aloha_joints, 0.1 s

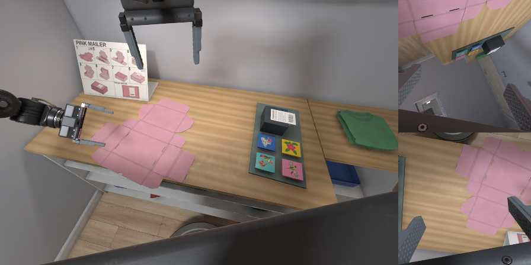R joints 157 -7 -136 92 -25 64 -160, 457 -4 470, 0 0 -100, 0 100 0, 110. L joints 73 55 -76 83 -60 49 -9, 530 261 201, -11 -89 -44, 72 -37 58, 110. Torso joints 755. Head -10 53. Camera 123 -12 642, 59 -10 -80, -17 -98 0
[1.266, 0.954, -1.333, 1.448, -1.048, 0.854, -0.162, 1.00, 2.746, -0.128, -2.381, 1.607, -0.433, 1.122, -2.784, 1.00, 0.755, -0.174, 0.924]

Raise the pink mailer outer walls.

[1.414, 0.814, -1.540, 1.395, -1.073, 0.777, -0.430, 1.00, 2.746, -0.127, -2.380, 1.609, -0.433, 1.121, -2.783, 1.00, 0.755, -0.174, 0.924]
